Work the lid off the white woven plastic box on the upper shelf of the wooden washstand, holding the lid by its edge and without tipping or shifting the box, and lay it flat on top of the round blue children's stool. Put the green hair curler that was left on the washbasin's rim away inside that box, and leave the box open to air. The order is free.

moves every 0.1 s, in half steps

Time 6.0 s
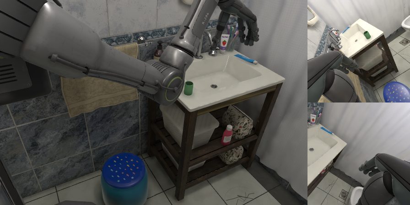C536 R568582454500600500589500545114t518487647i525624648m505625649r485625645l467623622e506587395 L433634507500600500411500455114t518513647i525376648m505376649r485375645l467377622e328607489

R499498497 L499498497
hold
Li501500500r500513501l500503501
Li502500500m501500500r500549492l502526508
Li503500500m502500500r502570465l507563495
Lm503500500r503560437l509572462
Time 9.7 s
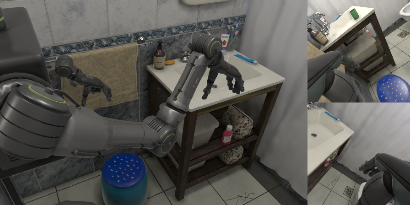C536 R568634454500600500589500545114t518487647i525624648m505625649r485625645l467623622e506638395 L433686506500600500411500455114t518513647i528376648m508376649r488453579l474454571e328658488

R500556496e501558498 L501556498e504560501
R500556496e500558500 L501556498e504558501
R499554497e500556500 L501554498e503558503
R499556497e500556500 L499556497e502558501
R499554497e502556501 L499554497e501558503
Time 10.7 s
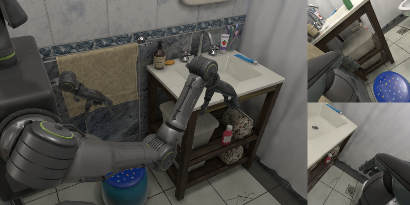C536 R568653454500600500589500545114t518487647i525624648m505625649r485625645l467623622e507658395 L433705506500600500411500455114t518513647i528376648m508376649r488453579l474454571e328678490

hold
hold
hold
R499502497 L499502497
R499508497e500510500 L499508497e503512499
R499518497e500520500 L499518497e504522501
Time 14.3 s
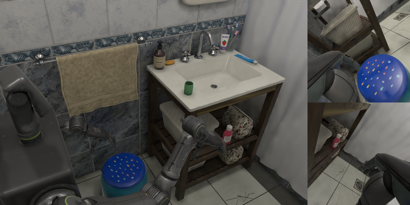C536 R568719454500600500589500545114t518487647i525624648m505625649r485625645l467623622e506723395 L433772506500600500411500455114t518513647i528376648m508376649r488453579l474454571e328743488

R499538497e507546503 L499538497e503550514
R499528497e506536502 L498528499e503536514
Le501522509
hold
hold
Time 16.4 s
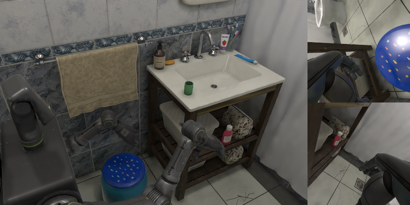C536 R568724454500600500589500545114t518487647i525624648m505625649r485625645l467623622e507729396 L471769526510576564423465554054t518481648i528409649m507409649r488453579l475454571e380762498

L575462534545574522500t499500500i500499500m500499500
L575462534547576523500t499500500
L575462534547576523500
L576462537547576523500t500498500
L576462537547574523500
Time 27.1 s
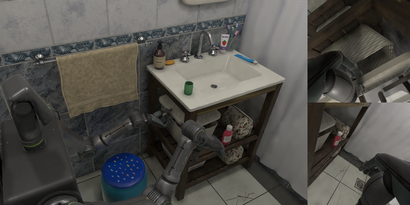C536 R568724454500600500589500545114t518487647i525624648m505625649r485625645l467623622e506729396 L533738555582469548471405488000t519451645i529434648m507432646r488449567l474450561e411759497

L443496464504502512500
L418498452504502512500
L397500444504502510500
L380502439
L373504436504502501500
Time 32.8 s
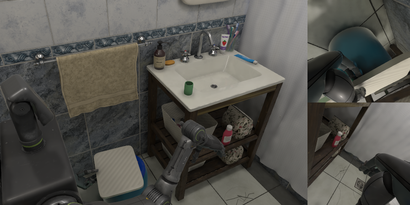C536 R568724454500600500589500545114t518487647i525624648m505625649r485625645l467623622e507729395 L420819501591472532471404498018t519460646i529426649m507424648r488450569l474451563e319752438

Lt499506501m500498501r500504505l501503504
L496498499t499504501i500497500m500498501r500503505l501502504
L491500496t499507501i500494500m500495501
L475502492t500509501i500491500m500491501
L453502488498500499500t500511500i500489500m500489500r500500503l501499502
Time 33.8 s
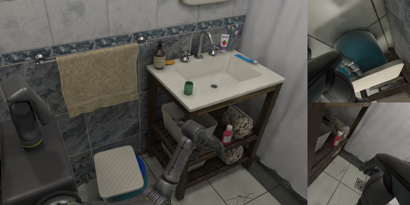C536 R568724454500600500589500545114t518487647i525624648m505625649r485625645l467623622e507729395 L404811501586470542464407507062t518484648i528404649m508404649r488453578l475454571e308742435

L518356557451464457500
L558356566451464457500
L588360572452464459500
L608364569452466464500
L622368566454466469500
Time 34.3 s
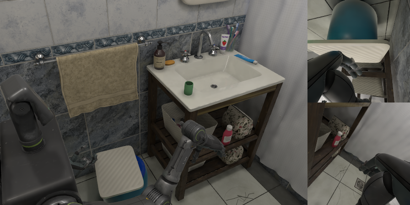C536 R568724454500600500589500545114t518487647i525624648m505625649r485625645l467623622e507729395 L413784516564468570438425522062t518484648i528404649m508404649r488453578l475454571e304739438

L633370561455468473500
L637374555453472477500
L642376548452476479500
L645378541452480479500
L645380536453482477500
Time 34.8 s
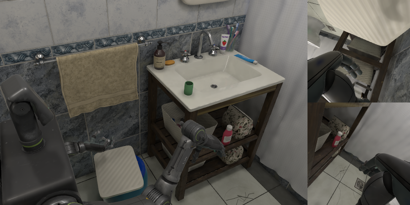C536 R568724454500600500589500545114t518487647i525624648m505625649r485625645l467623622e507729396 L438761528545485588422445530062t518484648i528404649m508404649r488453578l475454571e320753452

L640382532456484476500
L635386528457486474500
L629386523458488475500
L626386518458490477500
L622384512458490477500
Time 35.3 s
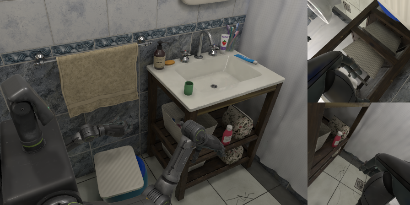C536 R568724454500600500589500545114t518487647i525624648m505625649r485625645l467623622e507729396 L464740535535505594412468535062t518484648i528404649m508404649r488453578l475454571e353766476

L617380508458490477500
L611374501458490477500
L605368497458490477500
L599364490457490479500
L593360483455490478500
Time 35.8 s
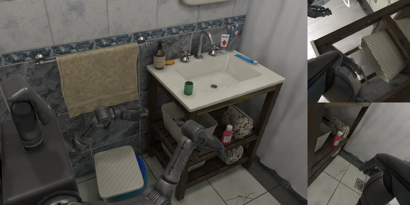C536 R568724454500600500589500545114t518487647i525624648m505625649r485625645l467623622e506729396 L486718535531527591406493534062t518484648i528404649m508404649r488453578l475454571e393761500

L586356478454490480500
L581352474452490479500
L579352474452490481500
L581350476451490483500
L584350479448490486500
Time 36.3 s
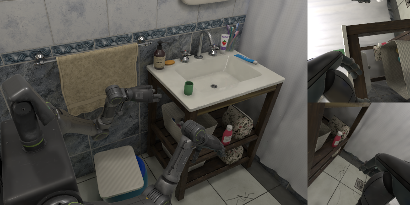C536 R568724454500600500589500545114t518487647i525624648m505625649r485625645l467623622e506729396 L503691531531551581405516526062t518484648i528404649m508404649r488453578l475454571e430738517

L593348483442490488500
L602348491435490489500
L611352497432488492500
L615360503430486498500
L614372505430486502500
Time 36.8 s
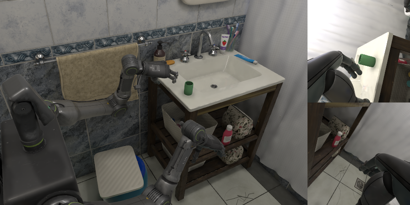C536 R568724454500600500589500545114t518487647i525624648m505625649r485625645l467623622e506729396 L523664529529578555405529508062t518484648i528404649m508404649r488453578l475454571e455702526

L610386505431486505500
L604398505435486506500
L598412502439486508500
L588430501443486507500
L572460498454488507500
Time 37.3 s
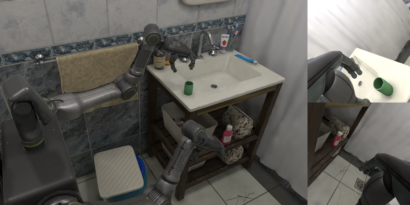C536 R568724454500600500589500545114t518487647i525624648m505625649r485625645l467623622e506729396 L543646529519596518403522487062t518484648i528404649m508404649r488453578l475454571e468672523

L552488499466490504500
L530512499
L515522500492498499500
hold
L503510499
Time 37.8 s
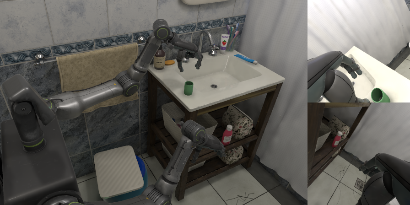C536 R568724454500600500589500545114t518487647i525624648m505625649r485625645l467623622e506729396 L549646528517599504404517480062t518484648i528404649m508404649r488453578l475454571e470667522

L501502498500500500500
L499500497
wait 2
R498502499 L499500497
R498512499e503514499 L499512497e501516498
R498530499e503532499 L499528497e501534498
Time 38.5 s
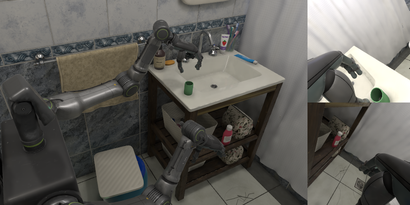C536 R568725454500600500589500545114t518487647i525624648m505625649r485625645l467623622e506730396 L550647528517599504404517480062t518484648i528404649m508404649r488453578l475454571e470668522

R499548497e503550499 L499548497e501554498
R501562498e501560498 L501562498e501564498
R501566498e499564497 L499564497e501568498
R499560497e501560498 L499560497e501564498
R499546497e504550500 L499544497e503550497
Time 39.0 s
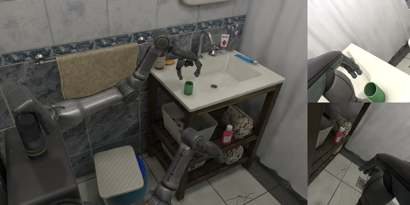C536 R568736454500600500589500545114t518487647i525624648m505625649r485625645l467623622e506741395 L550659528517599504404517480062t518484648i528404649m508404649r488453578l475454571e470679522

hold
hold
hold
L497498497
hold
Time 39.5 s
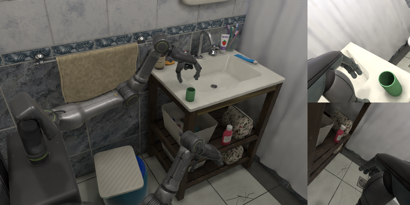C536 R568739454500600500589500545114t518487647i525624648m505625649r485625645l467623622e506744396 L550662528517599504404517480062t518484648i528404649m508404649r488453578l475454571e470683522

L499500497
hold
L499498491
L501496475
L504494452
L505492427
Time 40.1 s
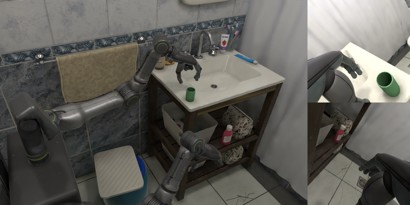C536 R568739454500600500589500545114t518487647i525624648m505625649r485625645l467623622e506744396 L550662526517599504404517480062t518484648i528404649m508404649r488453578l475454571e471683520

L507496412
L505508418
L504522435
L503540460
L501548481
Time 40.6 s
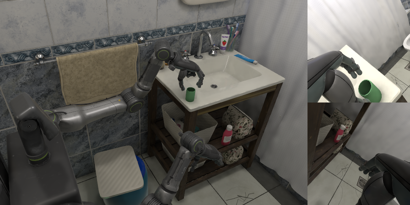C536 R568739454500600500589500545114t518487647i525624648m505625649r485625645l467623622e506744396 L551664512517598504404518480062t518484648i528404649m508404649r488453578l475454571e476688513

L499548491
L499536497
L499520497
L499508497
hold
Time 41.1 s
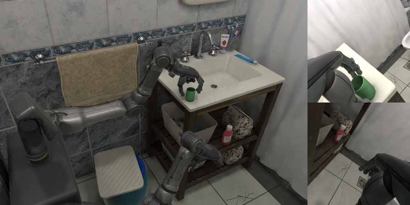C536 R568739454500600500589500545114t518487647i525624648m505625649r485625645l467623622e506744396 L551671511517599504404517480062t518484648i528404649m508404649r488453578l475454571e475694512

hold
Lt500498500i500501500m500501500
Lt500495500i500504500m500505500
Lt500491500i500508500m500508500
Lt500489500i500510500m500510500
Lt500489500i500511500m500511500
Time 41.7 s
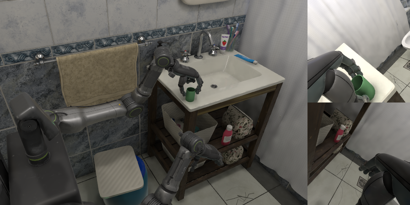C536 R568739454500600500589500545114t518487647i525624648m505625649r485625645l467623622e506744396 L551671511517599504404517480043t518474648i528413649m507413650r488453578l475454571e475694512

Lt500499499i500501499m500502499
Lt500495499i500503500m500503499r500499499l500499499
Lt501490497i500504499m500504498r500500497l501500497
Lt501486497i499507499m500506498r500500496
Lt501488498l501499497
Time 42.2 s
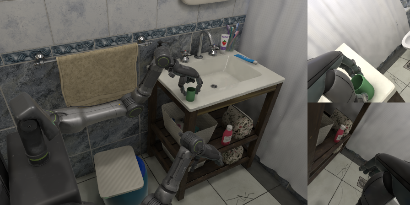C536 R568739454500600500589500545114t518487647i525624648m505625649r485625645l467623622e506744396 L551671511517599504404517480037t518471647i528416649m508416649r488452575l475454568e475694512

Lt501488498i499507499m500507499r500500497l501499497
Lr500500497l501499497
Lr500500497l500500497
Lr500499497l500500497
Lr500499497
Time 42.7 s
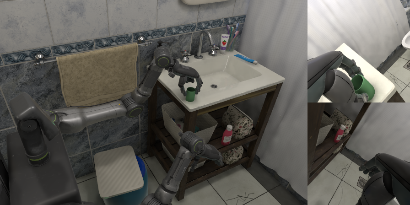C536 R568739454500600500589500545114t518487647i525624648m505625649r485625645l467623622e506744396 L551671511517599504404517480037t518472648i528417649m508417649r489452571l475453564e475694512

Lr500499497l500499497
L499490497
L499480497501498498500t500487497r499499498
L490466498500498494500r499498499l500499499
L475456499501498486500
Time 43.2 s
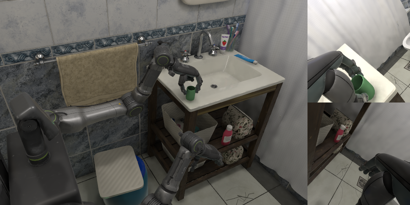C536 R568739454500600500589500545114t518487647i525624648m505625649r485625645l467623622e506744396 L551669511518598504404519479037t518472648i528417649m508416649r488450567l474451561e476693512

L451460500503498475500
L423474497505498465500r500498499l500499500
L402496493507496460500
L388518490509492461500
L383542490510488459500
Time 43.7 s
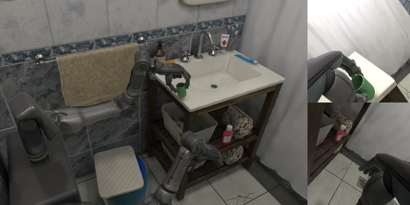C536 R568739454500600500589500545114t518487647i525624648m505625649r485625645l467623622e506744396 L536666511541591510412542478037t518472648i528417649m508416649r488448567l474450561e466702521

L389570499510486459500
L399596511508484458500
L419614526505484461500
L439622540502484462500
L457626554499486465500
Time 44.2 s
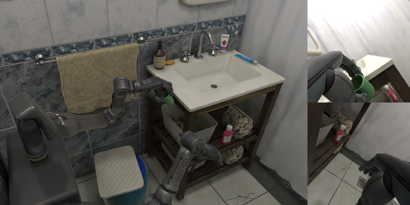C536 R568739454500600500589500545114t518487647i525624648m505625649r485625645l467623622e506744395 L521684515563576519430565471037t518472648i528417649m508416649r488448567l474450561e444731527

L470630565498488467500
L480634578497488471500
L488638590494490472500
L499640599493490474500
L515640607492490477500
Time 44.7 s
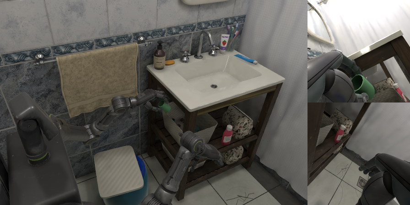C536 R568739454500600500589500545114t518487647i525624648m505625649r485625645l467623622e506744395 L519709532575563522446576464037t518472648i528417649m508416649r488448567l474450561e410757522

L533632612491488484500
L555622615490488492500
L574610616489488500500
L594598615488488508500
L606586611485488516500
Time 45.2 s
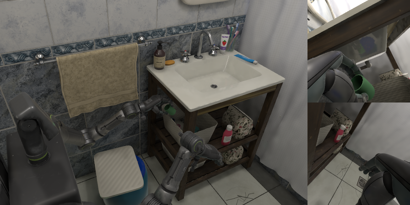C536 R568739454500600500589500545114t518487647i525624648m505625649r485625645l467623622e506744395 L531732554575563522451575455037t518472648i528417649m508416649r488448567l474450561e404763517

L613580605485488522500
L614576597484490528500
L612578588487492533500
L604578578487494538500
L593576569490496541500
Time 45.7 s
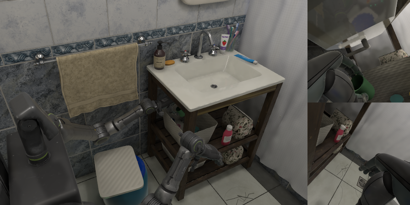C536 R568739454500600500589500545114t518487647i525624648m505625649r485625645l467623622e506744396 L551749573559578519440559445037t518472648i528417649m508416649r488448567l474450561e426753520

L577568556491496539500
L555552539493498534500
L534534522496500526500
L517514511
hold
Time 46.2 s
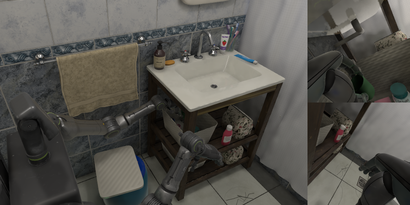C536 R568739454500600500589500545114t518487647i525624648m505625649r485625645l467623622e506744396 L559759580543589516431544443037t518472648i528417649m508416649r488448567l474450561e442741520

hold
hold
hold
L505508504500500506500t501488498i499507498
L509522510499500514500
L510544519497500525500
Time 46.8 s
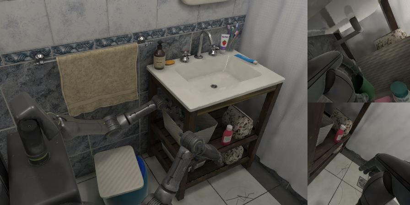C536 R568739454500600500589500545114t518487647i525624648m505625649r485625645l467623622e506744395 L560761581540590515429542443037t518472648i528417649m508417649r488448567l474450561e444739520

L508558523496502533500
L500566522495502535500
L493566517496502533500
L487562512495502528500
L484556507496502522500
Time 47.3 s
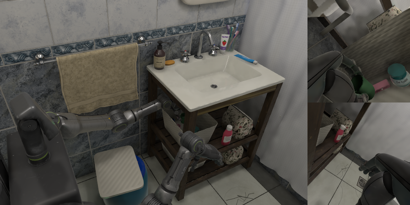C536 R568739454500600500589500545114t518487647i525624648m505625649r485625645l467623622e506744396 L559774585521597511421523443037t518472648i528417649m508417649r488448567l474450561e454728520

L486548503
L489544500499500508500
L494534498
L496524499
L497512497
